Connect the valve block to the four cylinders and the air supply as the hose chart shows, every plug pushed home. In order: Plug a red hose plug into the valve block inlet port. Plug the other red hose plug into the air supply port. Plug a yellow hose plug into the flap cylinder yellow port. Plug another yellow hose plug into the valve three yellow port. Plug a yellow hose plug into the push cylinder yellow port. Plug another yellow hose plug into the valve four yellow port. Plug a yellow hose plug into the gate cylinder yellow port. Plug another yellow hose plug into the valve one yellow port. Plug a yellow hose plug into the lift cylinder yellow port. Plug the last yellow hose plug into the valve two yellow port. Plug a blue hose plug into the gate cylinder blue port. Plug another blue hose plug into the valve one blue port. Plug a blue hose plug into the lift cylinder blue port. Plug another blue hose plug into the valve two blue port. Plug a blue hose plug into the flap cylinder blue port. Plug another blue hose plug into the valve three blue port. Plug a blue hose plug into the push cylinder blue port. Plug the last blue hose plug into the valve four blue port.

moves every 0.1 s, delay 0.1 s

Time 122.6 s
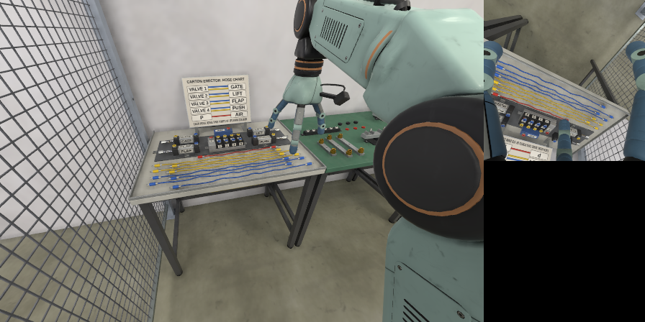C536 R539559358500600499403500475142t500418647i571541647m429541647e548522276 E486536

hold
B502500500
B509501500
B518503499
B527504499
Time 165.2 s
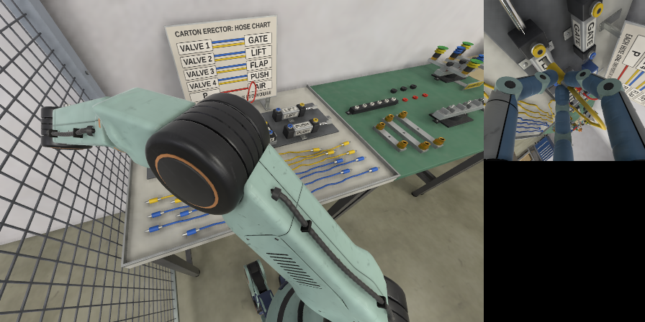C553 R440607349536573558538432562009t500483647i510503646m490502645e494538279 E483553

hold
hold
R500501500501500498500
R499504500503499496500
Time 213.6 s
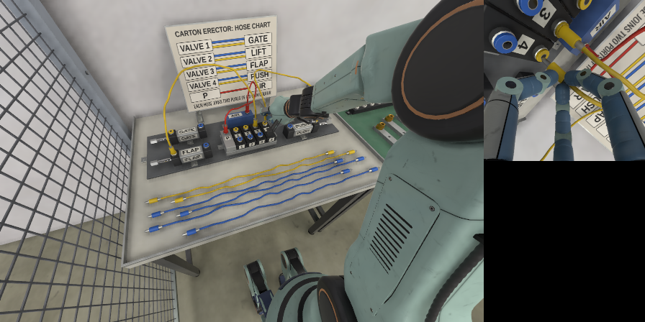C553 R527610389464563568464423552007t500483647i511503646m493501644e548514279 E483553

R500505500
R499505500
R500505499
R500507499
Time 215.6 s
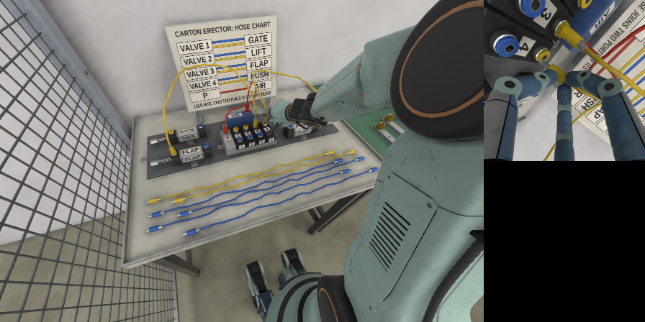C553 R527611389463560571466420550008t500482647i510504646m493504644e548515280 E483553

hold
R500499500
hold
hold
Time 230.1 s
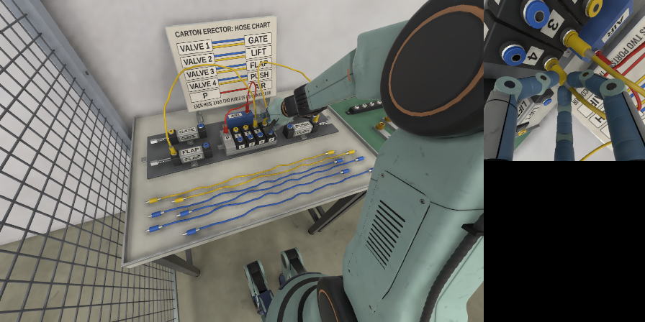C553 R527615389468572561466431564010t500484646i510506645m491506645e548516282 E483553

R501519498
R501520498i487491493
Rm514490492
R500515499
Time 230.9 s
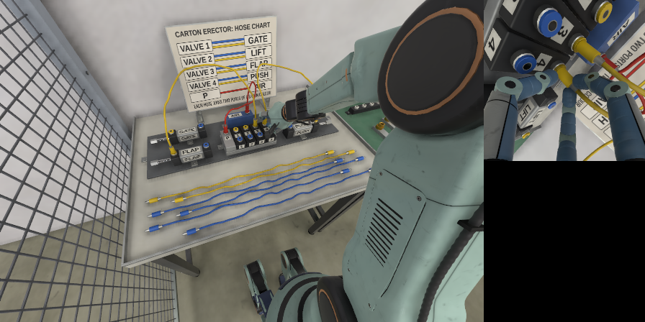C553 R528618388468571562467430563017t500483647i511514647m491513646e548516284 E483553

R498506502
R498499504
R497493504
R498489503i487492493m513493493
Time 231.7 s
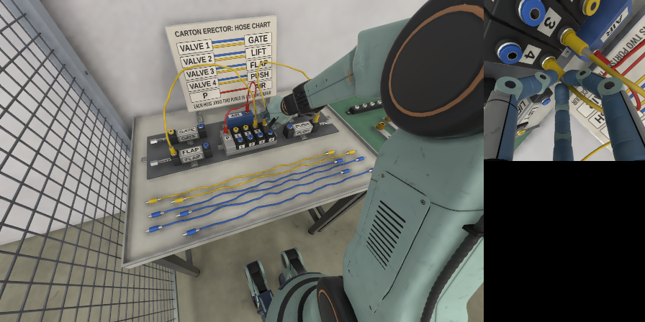C553 R527614389468573560466432565008t500483647i511502645m493501644e547515282 E483553

Ri490496495
hold
hold
R501499499
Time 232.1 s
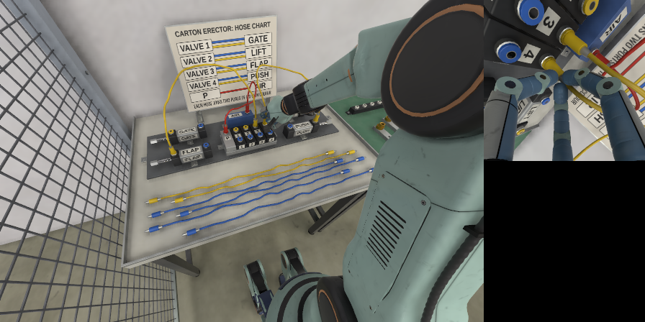C553 R527613389468573560466432565007t500483647i510500645m493499644e548515282 E483553

hold
hold
hold
hold
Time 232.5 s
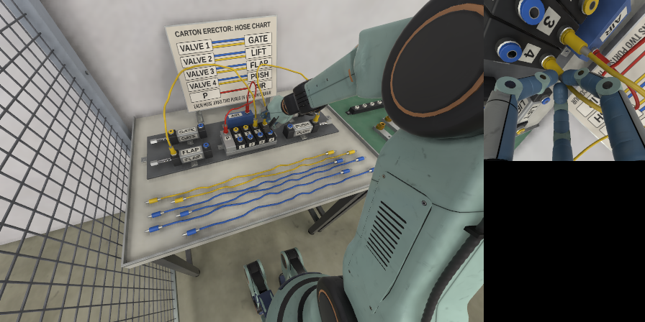C553 R527613389468573560466432565007t500483647i510500645m493499644e548515281 E483553

hold
hold
hold
R501498497t500502500i505507502m492509503
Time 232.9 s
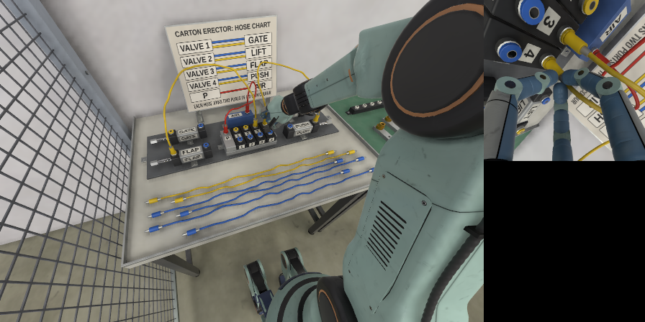C553 R527613389468573560466432565007t500483647i510500645m493499644e548515281 E483553

R502496495i506508502m491510504
R505492491i505510502m491512504
R507489487i502504501m497504501
R510482481i499501500m501500500
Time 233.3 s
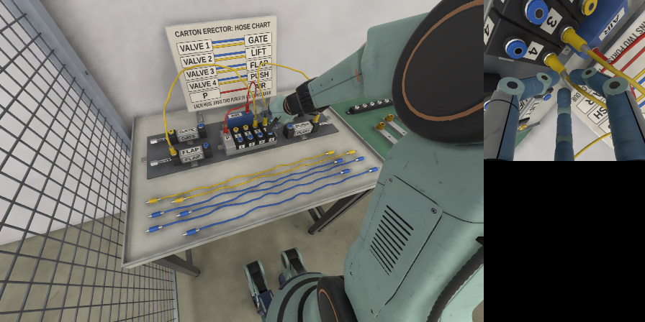C553 R528611386468573560466432565017t500485647i515508647m485509647e548514279 E483553

R513475475
R514466472i499499500
R515459472499500500500
R510460479496500501500
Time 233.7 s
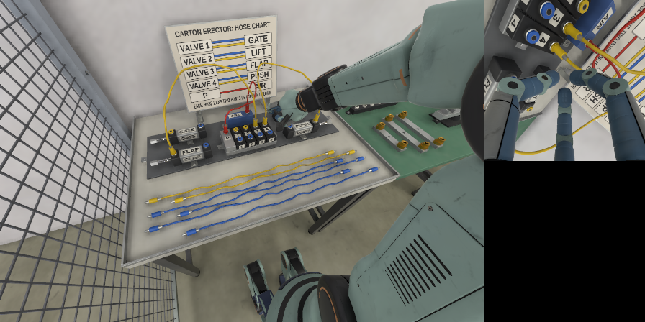C553 R534598376468573561466431565015t500485647i514508647m487508647e549509265 E483553

R502467491491500503500
R492478510485502505500
R482488526480504506500
R474496537476506504500
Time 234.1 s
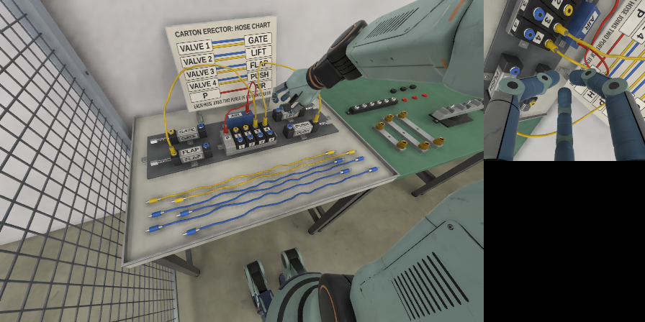C553 R533585375465580549471441576015t500485647i514508647m487508647e548508259 E483553

R471499542476508501500
R470500543478512497500
R470500541482516494500
R470500539487519492500
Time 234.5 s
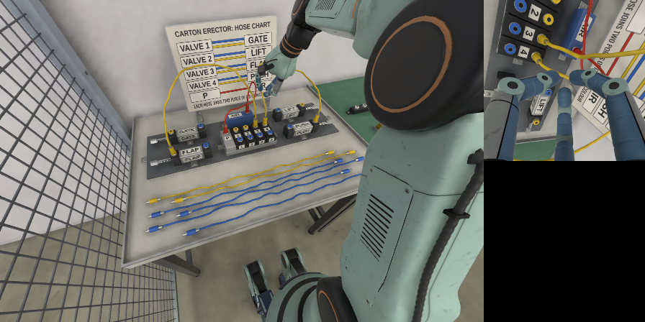C553 R521585391472593523483471594015t500485647i513508647m487508647e547518286 E483553

R472501537491521491500
R477507529495519491500
R482513521498515493500
R490520512500509496500
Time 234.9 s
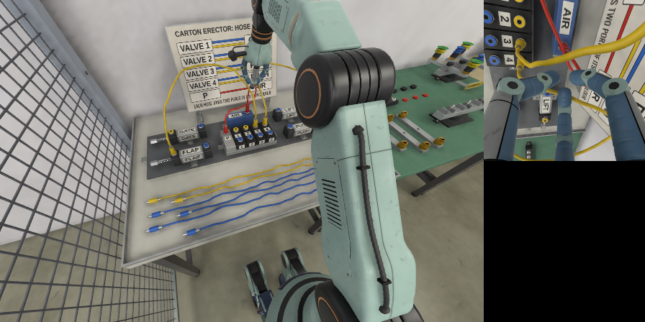C553 R511588404491598516508485598015t500485647i513508647m487508647e537537309 E483553

R496526506
R499524502500501500500
R499518501
R500511500
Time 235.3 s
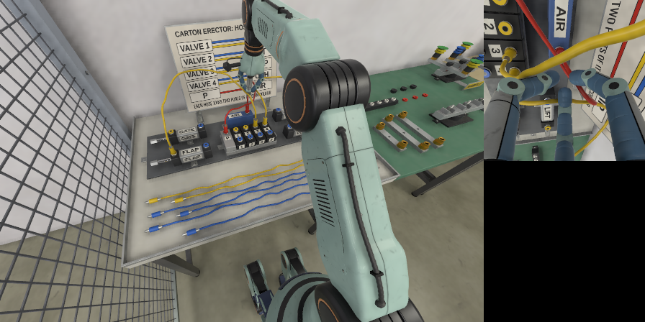C553 R509597407495599516514485598015t500485647i513508647m487508647e534543313 E483553

hold
Rm499499500
R500500500t500499500
hold
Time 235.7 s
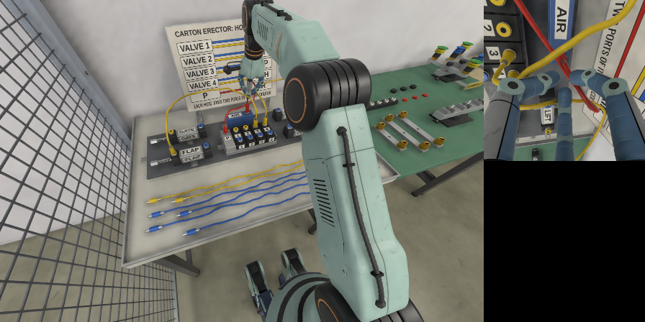C553 R509599407495599516514485598015t500485647i513508647m487508647e534542313 E483553

Rm499499499
hold
Rm499499500
hold
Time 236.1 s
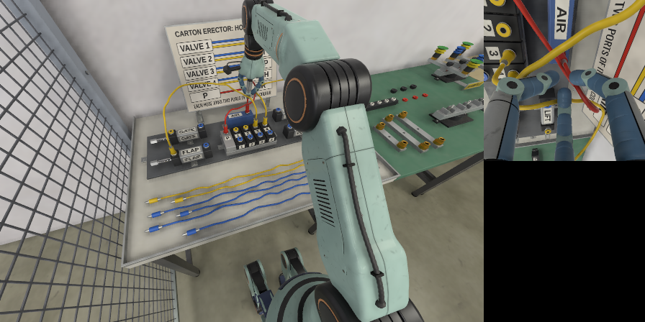C553 R509599407495599516514485598015t500485646i513508647m487508646e534542313 E483553

Rt500504500i495497499m502498500
R499503501t500505500i495497500m504498500
R499507502t500505500i495497500m504498500
R499510502t500505500i496497500m504498500
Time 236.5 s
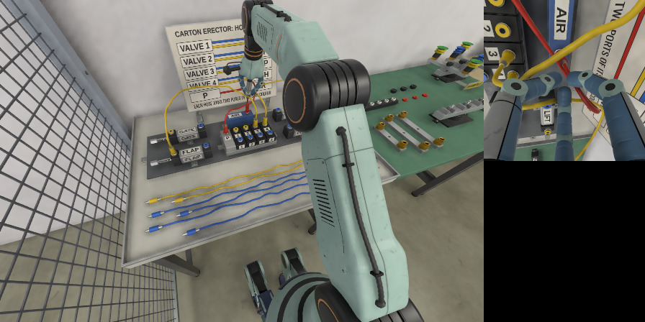C553 R509600407495599516514485598007t500489646i510506647m489507646e534543313 E483553

R499510502t500504500i495497499m503497500
R498509502t500504500i495497499m503497500
R499509502t500505500i495497500m504497500
R499507502t500505500i495497500m504497500
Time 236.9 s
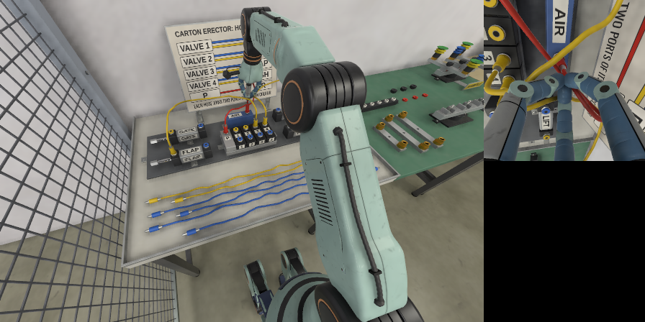C553 R508604408495599516514485598000t500493647i507504647m492505647e534544314 E483553

R500504501t500507499i494496499m505496499
Rm506495499
Rt500505498i495496497m505496498
Rt500513493i485490490m513491491
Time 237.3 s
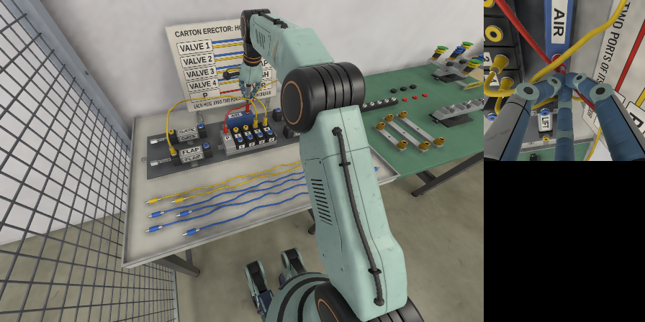C553 R508604409495598517514484598000t500494649i506505650m494505649e534544314 E483553

R500503500t500524485i472483478m526484479
R500505500t500533476i462477463m536478465
R500507500t500534473i460475457m538477460
R500508500
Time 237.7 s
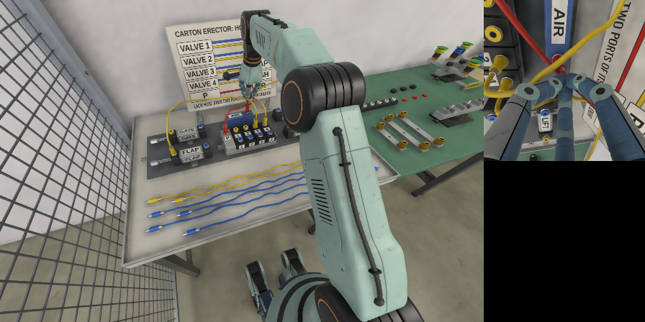C553 R508605409495598517514484598000t500496648i505505649m495505648e534544314 E483553

R500510500t500533474i460475458
R500511500
R500511500
R500512500
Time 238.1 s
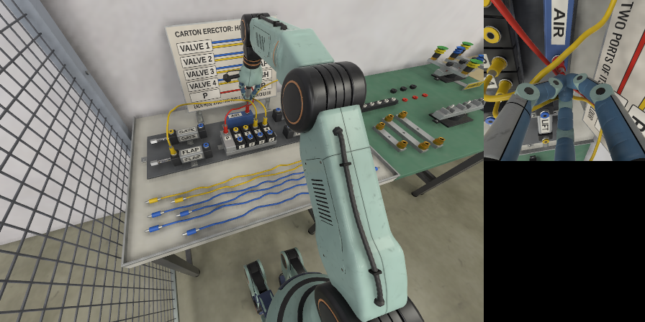C553 R508607409494598517514484598000t500497647i505505649m495505648e534544314 E483553

R500513500
R500514499
R499515498
R499515498t500532475
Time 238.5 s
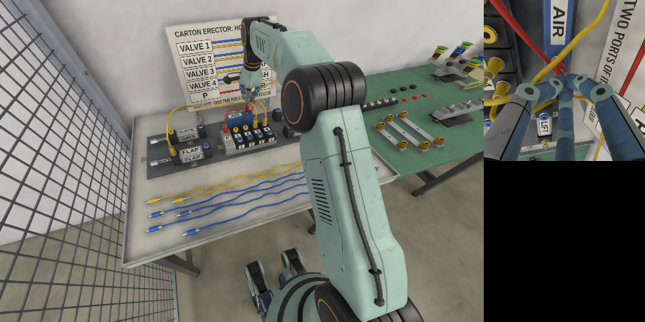C553 R508609409495598518514483598000t500498647i505506649m495506648e534544314 E483553

R498515498
R499516498
R499518498
R499519498
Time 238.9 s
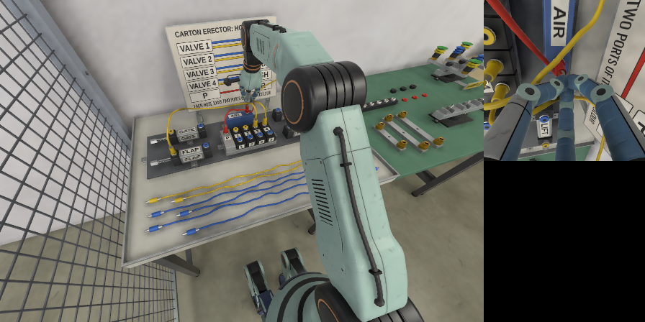C553 R508610409494598518514482597000t500499646i505507649m495507648e533544314 E483553

R499520499
hold
Rt500529477
hold
hold
